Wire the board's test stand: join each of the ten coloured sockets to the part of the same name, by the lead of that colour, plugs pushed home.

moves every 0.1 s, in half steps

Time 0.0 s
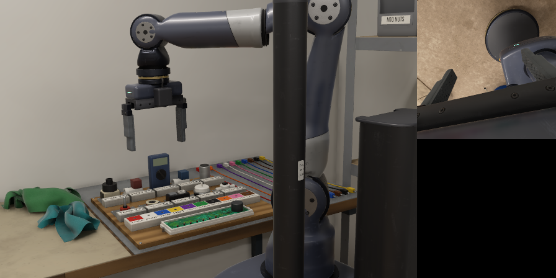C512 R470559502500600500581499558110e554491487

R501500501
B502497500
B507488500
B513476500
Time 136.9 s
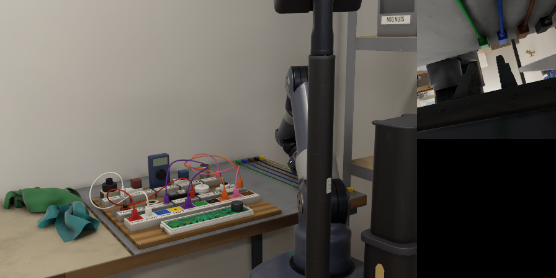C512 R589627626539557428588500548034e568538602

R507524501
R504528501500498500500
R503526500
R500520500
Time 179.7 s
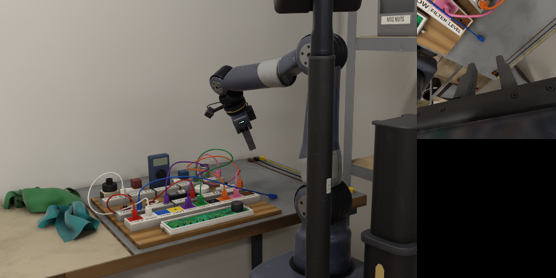C512 R533590622536589528487476596034e567515544

R583562535484458473500
R571578531484460473500
R554592525484462476500
R540602520486464477500
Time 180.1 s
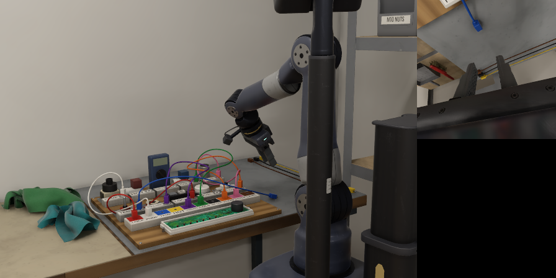C512 R546605627543586528460490591034e564515548

R524598513490472482500
R513586507494480489500
R506560503497488494500
R501536501499496499500
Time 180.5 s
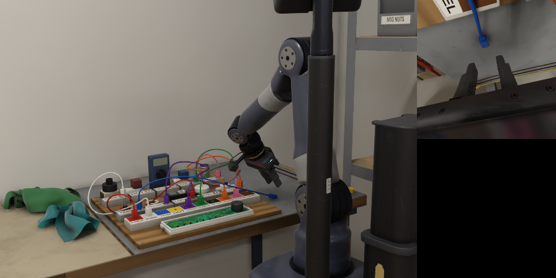C512 R550624629547583530445500583034e558517558

R500516500
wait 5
R500500500
hold
hold
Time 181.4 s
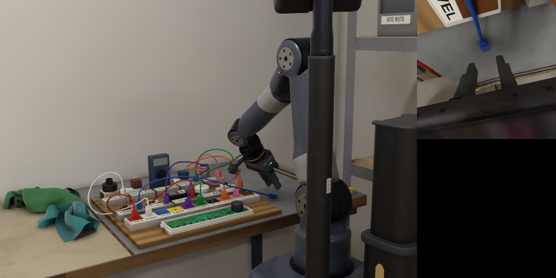C512 R550625629546583530445500584034e557518560

R497514503500502500491
R497528506
R497530506
R499526501
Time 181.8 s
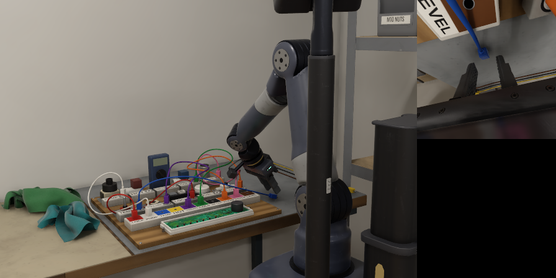C512 R549630630547583530446500584034e554519563

R501520499
R501514499
R500508500
R500504500
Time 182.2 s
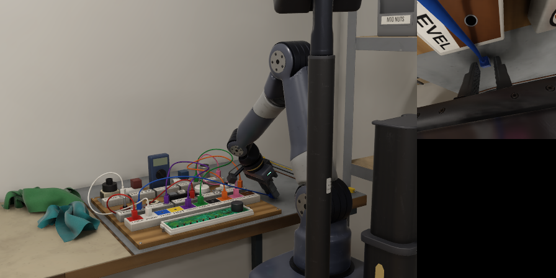C512 R549633630547583530446500584025e553520566

hold
hold
R503500500499500501475
hold
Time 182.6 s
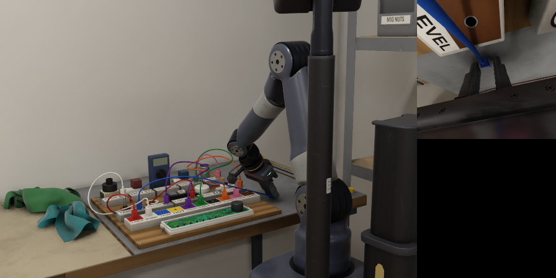C512 R549634630546584529446500584019e553520566

R500498500
hold
hold
hold
R501480499
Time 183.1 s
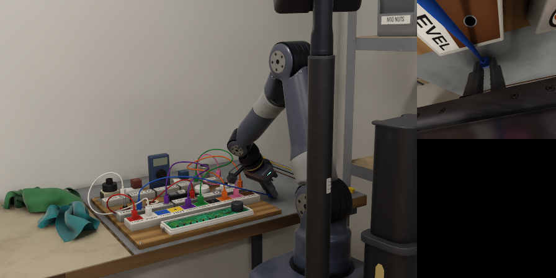C512 R549633630546584529446500584013e553520566

R501456499501502501500
R501426499501506507500
R501404499501512513500
R503392497501518518500
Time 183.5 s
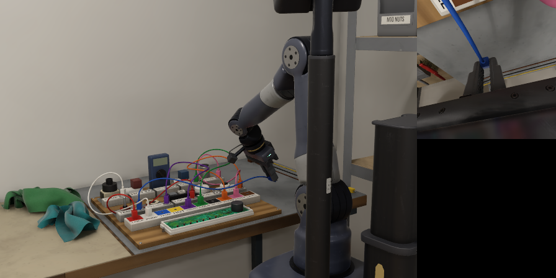C512 R549616630542586528452496587013e560517556

R497390494503522523500
R482398487503524525500
R462402479503526528500
R441420466503528531500
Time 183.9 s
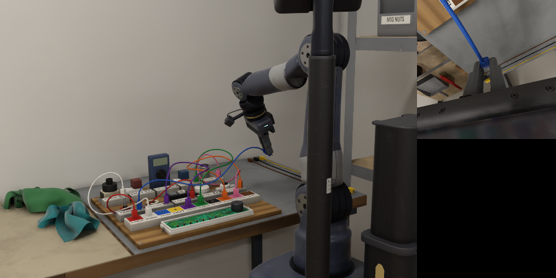C512 R545596627531592524468487594013e568515543

R426438458503530531500
R415454452503532534500
R408468451503532537500
R407478449503532537500
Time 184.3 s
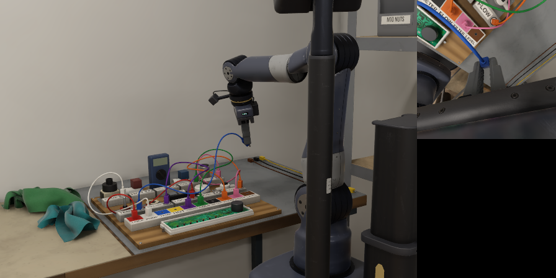C512 R527585617513597521495479598013e572515538

R404484449503532537500
R402490448503532537500
R402494448504534535500
R401498446503534537500
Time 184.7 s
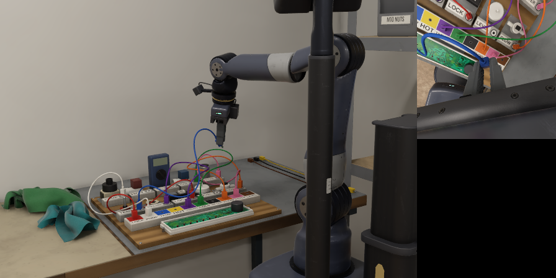C512 R506582606493597524524478595013e575515536

R401502446503532537500
R402510448503530534500
R404520449503530534500
R405532451504530533500
